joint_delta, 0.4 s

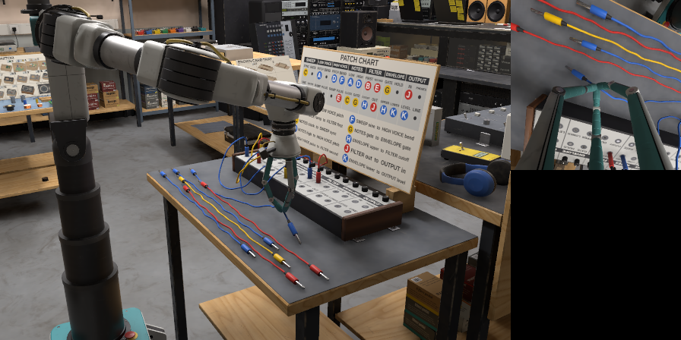R joints 77 64 -95 93 -97 73 122, 492 -344 70, 0 0 -100, 4 100 0, 0, tips 0 -2 200, 5 3 201, -5 4 201. Torso joints 448. Base. Camera -19 -1448 607, 34 88 -34, 93 -37 -2

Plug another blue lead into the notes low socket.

R465471492490477463526516t500515494i482489492m518488490 B500500500
